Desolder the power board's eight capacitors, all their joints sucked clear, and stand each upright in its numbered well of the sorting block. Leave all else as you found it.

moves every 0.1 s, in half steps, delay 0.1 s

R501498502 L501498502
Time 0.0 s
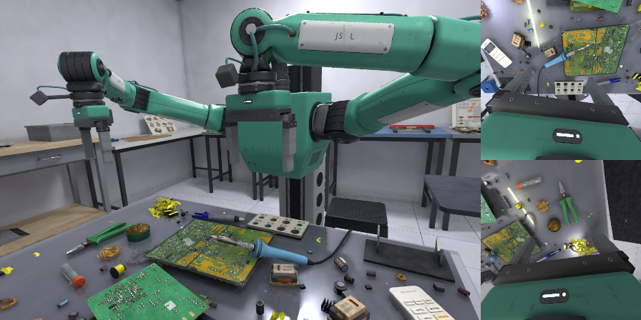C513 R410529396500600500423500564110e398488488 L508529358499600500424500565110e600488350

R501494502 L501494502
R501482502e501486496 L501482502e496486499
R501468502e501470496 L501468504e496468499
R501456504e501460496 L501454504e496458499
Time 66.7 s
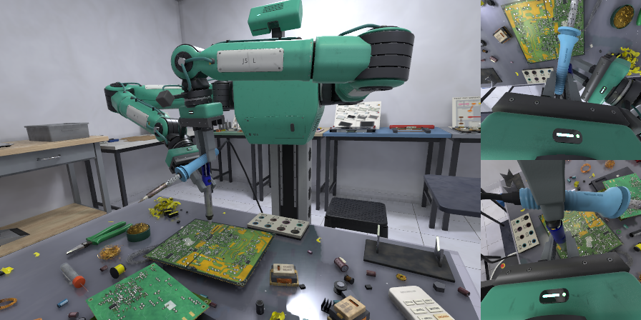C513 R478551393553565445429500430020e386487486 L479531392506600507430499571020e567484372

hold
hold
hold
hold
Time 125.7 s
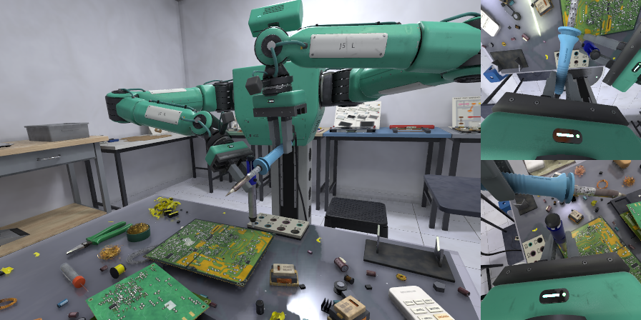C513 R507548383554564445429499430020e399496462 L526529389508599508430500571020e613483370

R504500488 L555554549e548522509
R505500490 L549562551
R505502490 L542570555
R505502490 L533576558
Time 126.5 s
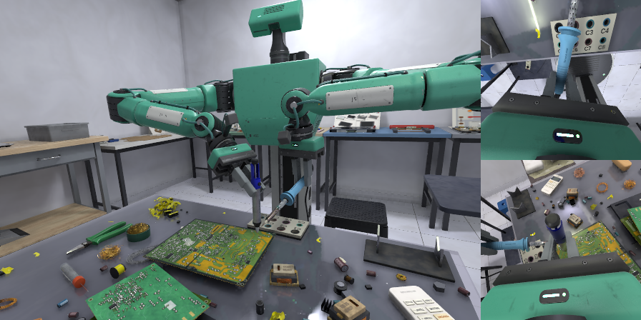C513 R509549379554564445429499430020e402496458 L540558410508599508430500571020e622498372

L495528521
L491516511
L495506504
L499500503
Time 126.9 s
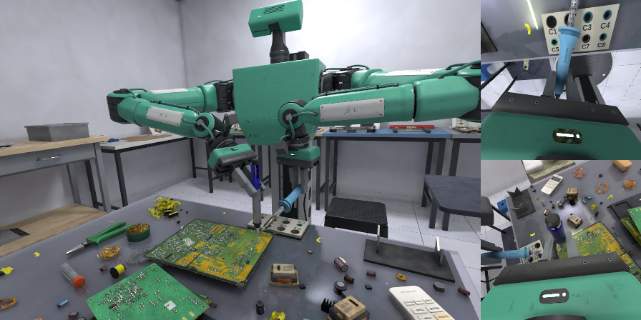C513 R509550379554564445429499430020e402496458 L539562413508599508430500571020e619501372

R501498502
hold
hold
hold
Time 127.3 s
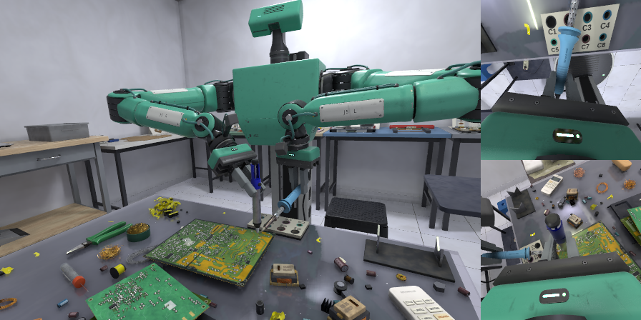C513 R509550379554564445429499430020e402496458 L539562413508599508430500571020e619501372

L498502501
L498506501
L501508502
L501506502
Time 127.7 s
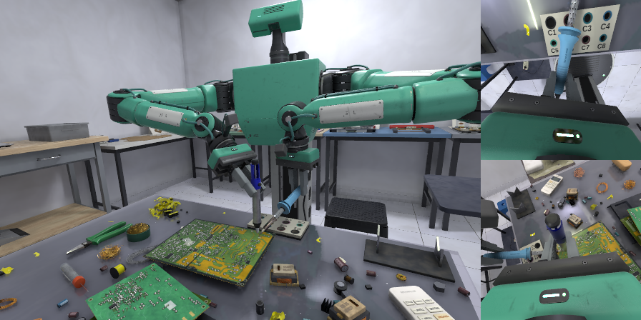C513 R509550379554564445429499430020e402496458 L538564413508599508430500571020e619502372

hold
hold
hold
hold
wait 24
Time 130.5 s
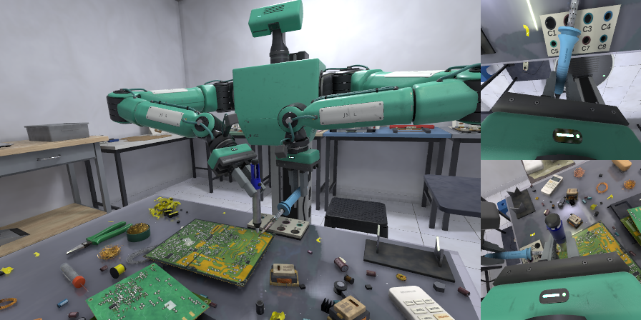C513 R509550379554564445429499430020e402496458 L538564413508599508430500571020e619502372

hold
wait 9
L503494501
L512476485
R501500502 L519456468
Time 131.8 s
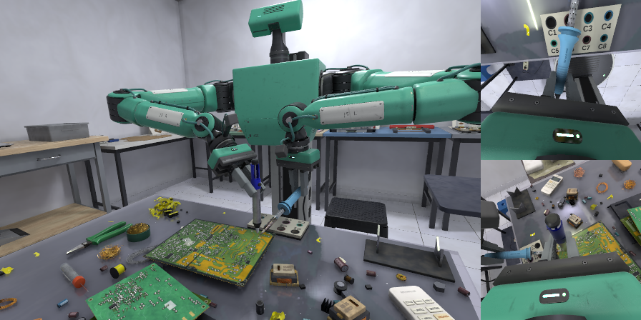C513 R508550379554564445429499430020e402496458 L539562411508599508430500571020e621501372

R505506507 L507444453e529462505
R508510510 L491444442e511462501
R505510507 L471444436e490466495
R501508504 L461446437e474472492
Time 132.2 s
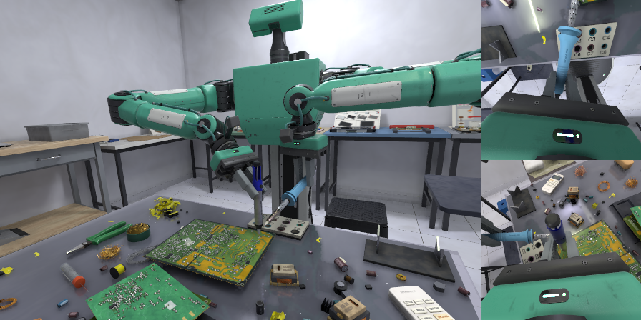C513 R510552380554564445429499430020e402498458 L538550399508599508430499571020e624493373

R501504502 L458452447e466478488
R501502502 L457460460e461484490
L461476473e465490491
L470492487
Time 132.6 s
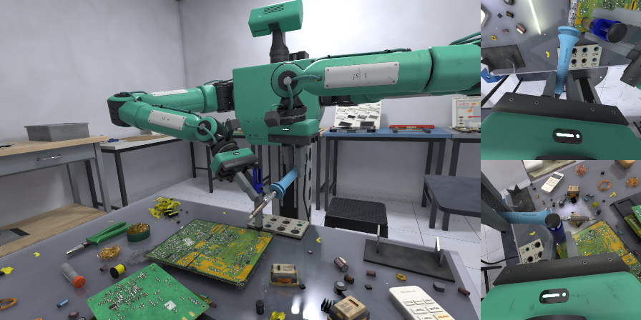C513 R510552380554564445429499430020e402499458 L529542389508599508430500571020e617489371

L479498501
L487498511
L493498511
hold
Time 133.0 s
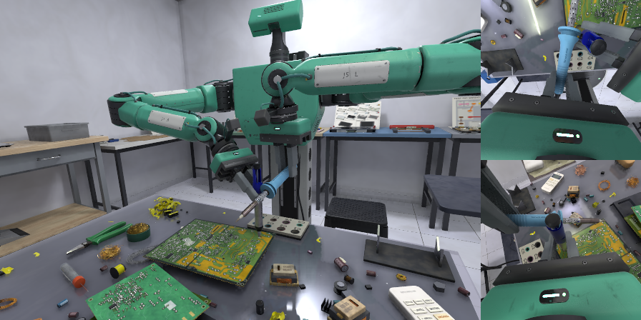C513 R509552380554564445429499430020e402499458 L526542390508599508429500571020e613489370

hold
hold
hold
R501496502 L499476492
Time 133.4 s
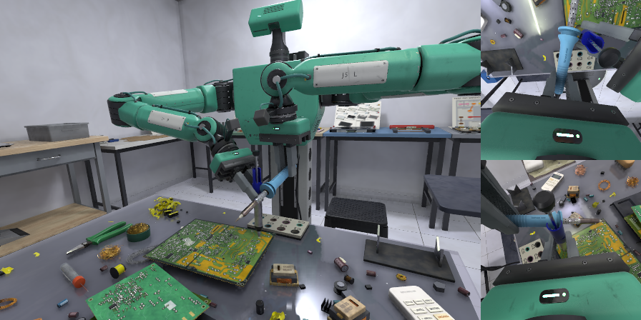C513 R509552380554564445429499430020e402499458 L526542390508599508429500571020e613489370

R501494502 L499452479
R500490500 L490436470
R499486498 L477432464
R495484498 L460426459
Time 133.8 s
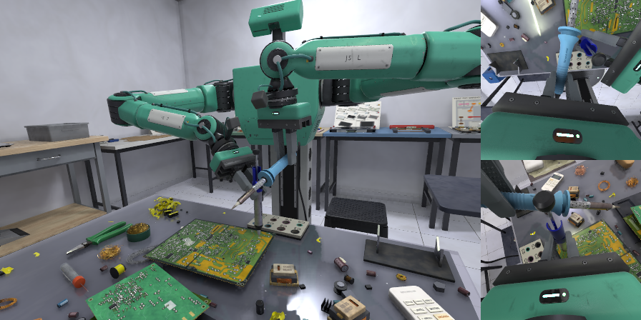C513 R509551379554564445429499430020e402498458 L523530383508599508430500571020e611483370

R493486498 L447426457e444462496
R496490499 L438444475e435468497
L441472495e440484497
L463506504e463500498
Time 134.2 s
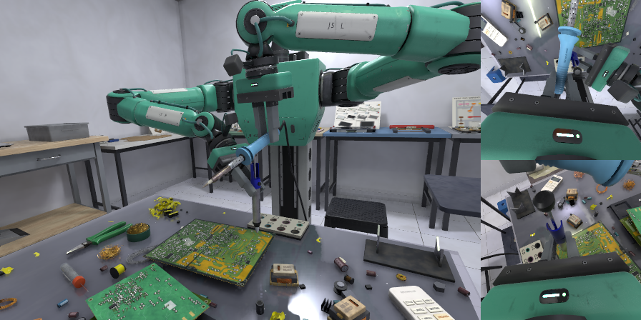C513 R508549379554564445429499430020e402496458 L511519377508599508430500571020e599477369

L487532505
L499546503
L503548503
L501546504
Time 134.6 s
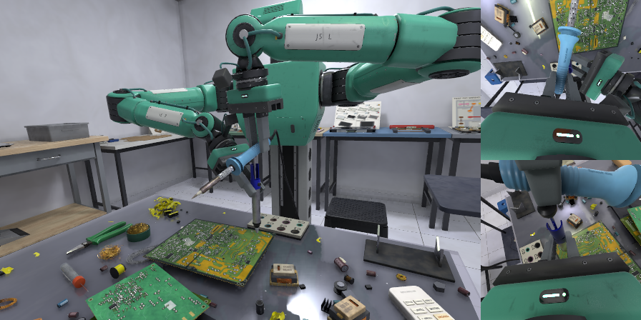C513 R508550379553564445429499430020e402496458 L509527377507599508430500571020e598481368

L501542504
L501530504
hold
hold
